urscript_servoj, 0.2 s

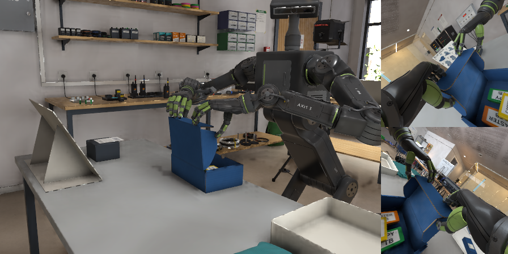R joints 52 48 -57 118 50 -35 19, 501 -51 995, 36 40 -84, 56 63 53, 57, tips 14 17 124, 21 90 128, 4 89 125, -12 91 121, -28 93 108. L joints 38 56 -41 122 55 -37 15, 492 126 995, 38 -36 -85, -64 57 -52, 67, tips 15 -5 124, 21 -85 126, 4 -90 125, -13 -83 122, -27 -85 109. Torso joints 418. Base. Camera 1013 1016 1202, -45 -87 -20, -89 46 1
servoj([0.9001, 0.8392, -0.9968, 2.0533, 0.8800, -0.6181, 0.3328]) # right
rq_move(104) # right
set_thumb([0.014, 0.017, 0.124]) # right
set_index([0.021, 0.090, 0.128]) # right
set_middle([0.004, 0.089, 0.125]) # right
set_ring([-0.012, 0.091, 0.121]) # right
set_little([-0.028, 0.093, 0.108]) # right
servoj([0.6657, 0.9846, -0.7213, 2.1320, 0.9637, -0.6535, 0.2608]) # left
rq_move(77) # left
set_thumb([0.015, -0.005, 0.124]) # left
set_index([0.021, -0.085, 0.126]) # left
set_middle([0.004, -0.090, 0.125]) # left
set_ring([-0.013, -0.083, 0.122]) # left
set_little([-0.027, -0.085, 0.109]) # left
set_torso([0.418])
set_base([0.000, 0.000, 0.0000])

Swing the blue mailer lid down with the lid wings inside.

servoj([0.9006, 0.8394, -0.9967, 2.0524, 0.8817, -0.6187, 0.3322]) # right
rq_move(92) # right
set_thumb([0.016, 0.014, 0.125]) # right
set_index([0.021, 0.093, 0.125]) # right
set_middle([0.004, 0.087, 0.125]) # right
set_ring([-0.012, 0.087, 0.121]) # right
set_little([-0.028, 0.089, 0.109]) # right
servoj([0.6664, 0.9830, -0.7224, 2.1301, 0.9641, -0.6559, 0.2600]) # left
rq_move(125) # left
set_thumb([0.015, -0.012, 0.125]) # left
set_index([0.021, -0.084, 0.126]) # left
set_middle([0.004, -0.087, 0.126]) # left
set_base([0.000, 0.000, 0.0001])
